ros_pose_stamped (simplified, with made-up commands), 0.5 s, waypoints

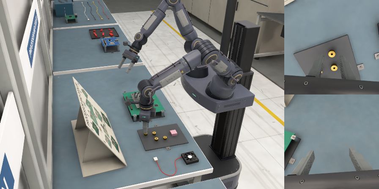R 544 -236 116, 60 22 -77, 34 -94 0, 78. L 586 316 55, 0 0 -100, -48 -88 0, 34. Base. Camera 957 1341 908, -28 -81 -52, -95 32 0
right_pose: {position: {x: 0.5437, y: -0.2362, z: 0.1158}, orientation: {x: -0.926, y: -0.163, z: -0.336, w: 0.059}}
right_gripper: {position: 0.0777}
left_pose: {position: {x: 0.5860, y: 0.3165, z: 0.0553}, orientation: {x: 0.969, y: -0.247, z: 0.002, w: 0.001}}
left_gripper: {position: 0.0340}
base: {forward: 0.0000, left: 0.0000, turn_left: 0.000}

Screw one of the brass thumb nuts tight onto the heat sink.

right_pose: {position: {x: 0.5439, y: -0.2363, z: 0.1159}, orientation: {x: -0.926, y: -0.162, z: -0.336, w: 0.059}}
left_pose: {position: {x: 0.5860, y: 0.3161, z: 0.0217}, orientation: {x: 0.969, y: -0.247, z: 0.001, w: 0.001}}
base: {forward: -0.0001, left: 0.0001, turn_left: 0.000}
